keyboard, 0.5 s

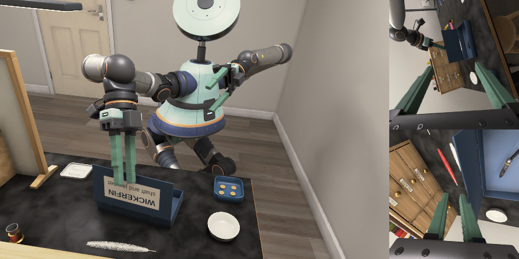R -114 330 368, 15 80 -59, 57 42 71, 20. L 73 262 675, -55 37 -75, 23 93 29, 80. Camera 473, 4 49 87, 100 -8 0

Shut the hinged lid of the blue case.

R> d16 f35 w65
